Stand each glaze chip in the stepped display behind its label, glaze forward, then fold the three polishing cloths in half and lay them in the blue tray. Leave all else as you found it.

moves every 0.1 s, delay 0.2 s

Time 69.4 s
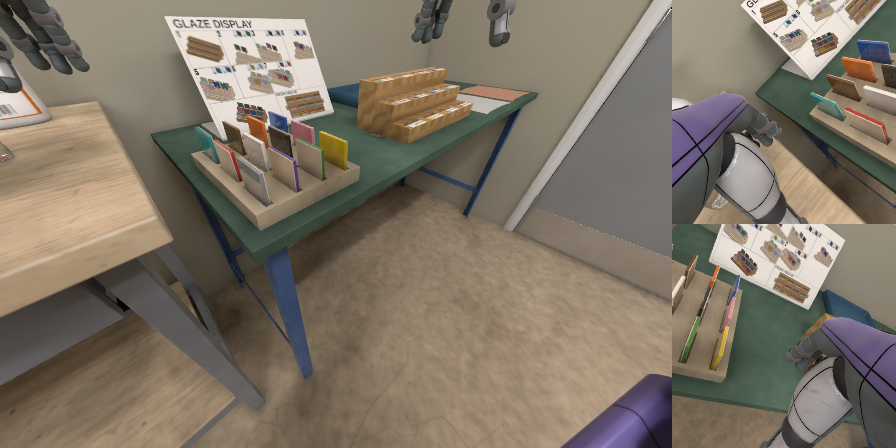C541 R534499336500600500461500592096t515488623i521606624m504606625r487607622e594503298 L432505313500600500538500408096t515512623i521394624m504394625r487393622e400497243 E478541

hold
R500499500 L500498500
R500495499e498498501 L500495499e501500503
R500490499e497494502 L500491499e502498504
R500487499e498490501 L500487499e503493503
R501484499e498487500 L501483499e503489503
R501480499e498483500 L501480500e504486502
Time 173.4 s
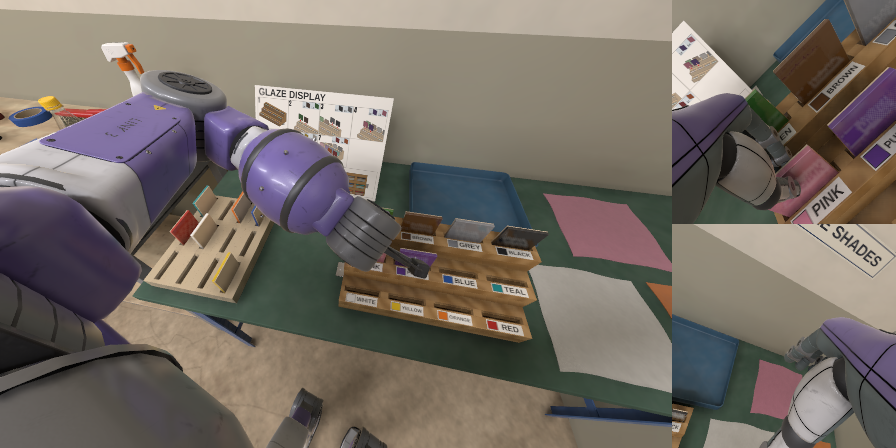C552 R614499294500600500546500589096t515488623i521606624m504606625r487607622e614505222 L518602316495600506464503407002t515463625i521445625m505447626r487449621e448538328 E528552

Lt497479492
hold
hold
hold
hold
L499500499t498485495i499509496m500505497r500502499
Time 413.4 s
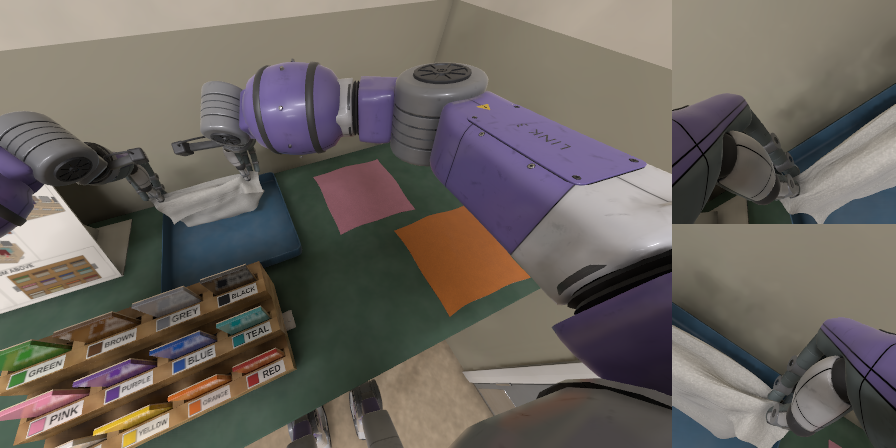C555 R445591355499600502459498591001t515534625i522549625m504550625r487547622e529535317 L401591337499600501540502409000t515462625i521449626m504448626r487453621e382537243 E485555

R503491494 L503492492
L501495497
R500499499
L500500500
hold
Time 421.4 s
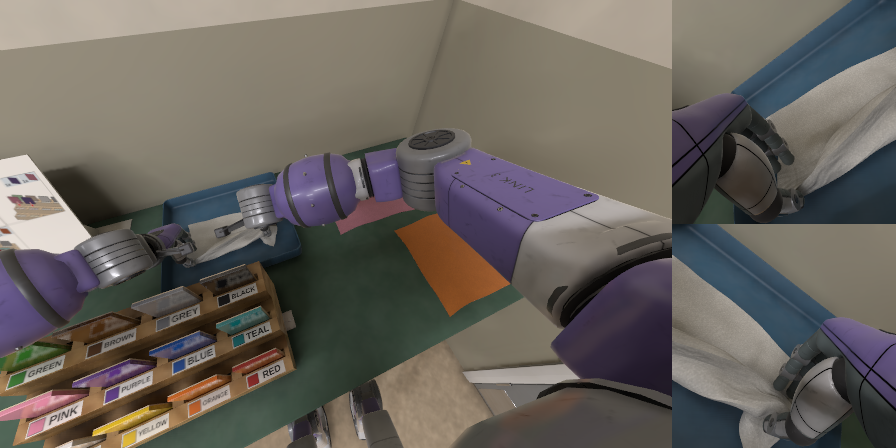C555 R452625338500600501459499591028t515524625i521568626m504567625r487566622e535554314 L410623315499600501541501409030t515476624i521431626m504432625r487434622e381547233 E485555

Li500501500
hold
hold
R501493501 L500493500
R501485502 L499485501
R501480503 L499481502
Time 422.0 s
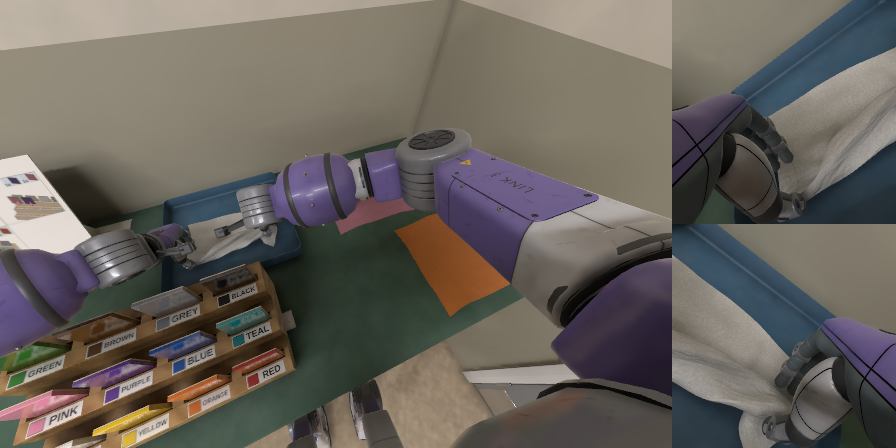C555 R452624338500600501459499591031t515524625i521570626m504570625r487570622e535554314 L410623315499600501541501409031t515477624i521430625m504430625r488430622e381547233 E485555

R501479504 L499479503
R500480506 L497481508
R498482510 L494484513
R495485514 L493487517
R492487517500500501500 L492489518
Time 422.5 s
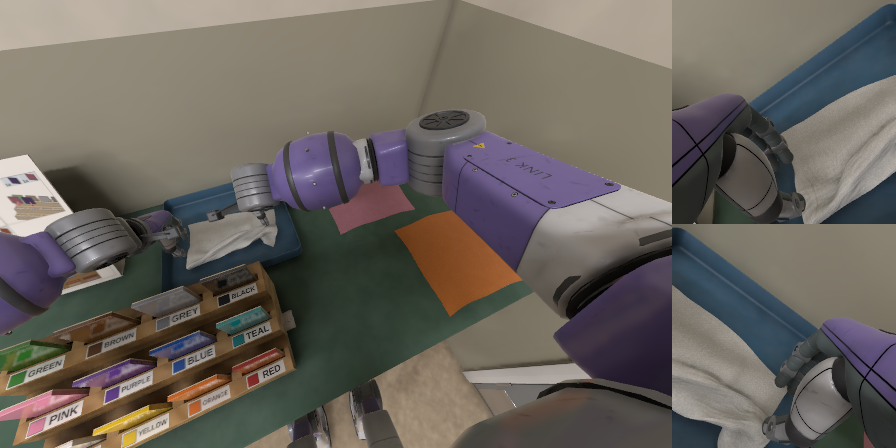C555 R452614341500600501459499591031t515524625i521570626m504570625r487570622e536548316 L409613318499600501541501409031t515477624i521430625m504430625r488430622e380544232 E485555

R492489518 L492491518
R492489518 L492490518501500500500
R492489518 L492489519
R492490517 L492490518e503494512
R493491516 L493491516
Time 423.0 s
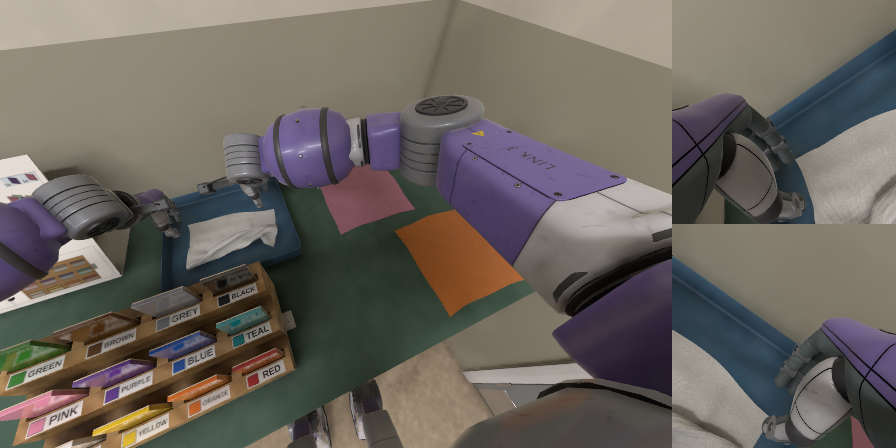C555 R448607350499600501459499591031t515524625i521570626m504570625r487570622e533544316 L404607327499600502541502409031t515477624i521430625m504430625r488430622e381542237 E485555

R495493513 L494493512
R497496506 L497497507
R499498502 L499499502
hold
R500500500
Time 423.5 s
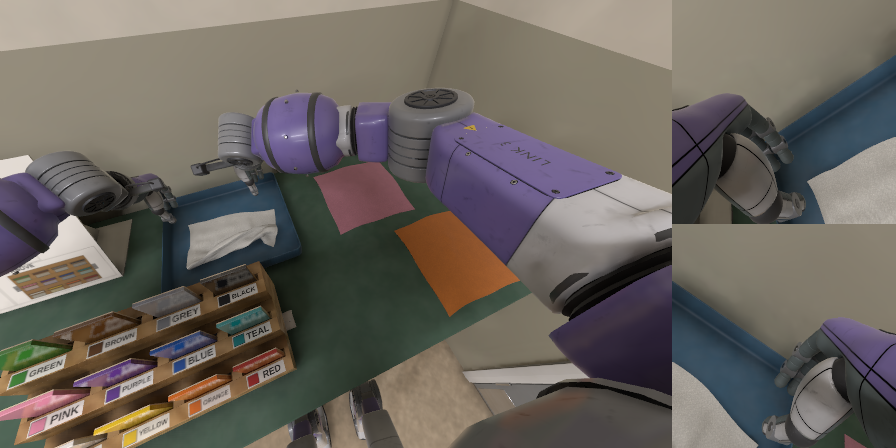C555 R445603356499600501459499591031t515524625i521570626m504570625r487570622e529542316 L401604334499600502540502409031t515477624i521430625m504430625r488430622e382541242 E485555

R500501500 L500501501
R501507499500502499500 L499506503
R503513498500504499500 L497512505499501500500
R505517497499506500500 L496517508498502500500
R505520496499507500500 L496520509499502499500
R505522496499507499500 L496521510499502499500
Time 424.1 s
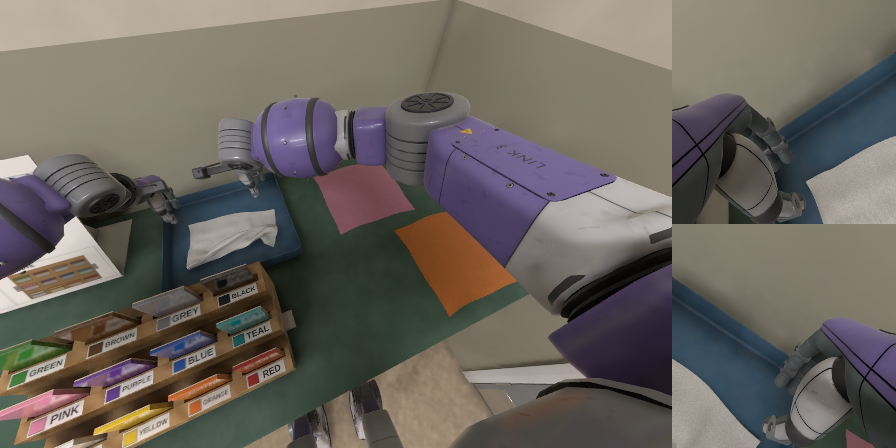C555 R446606356500600501462499592031t515524625i521570626m504570625r487570622e528543315 L401606335499600501540501408031t515477624i521430625m504430625r488430622e383542243 E485555

R505521496499507499500 L495520509
R505521497499507499500 L496521508499501500500
R504521498500505500500 L497521507499502500500
R502521499500503500500 L498520505
R501520499 L499520502
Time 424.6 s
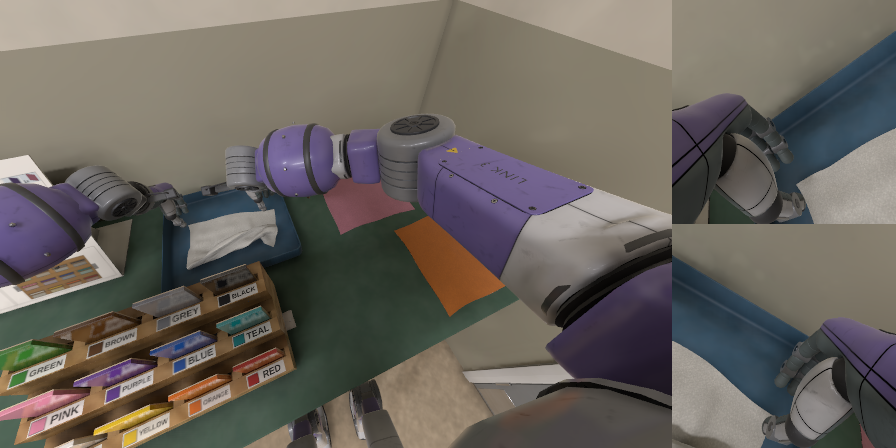C555 R449618354501600499475501597031t515524625i521570626m504570625r487570622e526549313 L399618340501600498537498407031t515477624i521430625m504430625r488430622e386547249 E485555

R500515500 L499516500
R500510500 L500511500e502502503
R500506500 L500506500
hold
hold
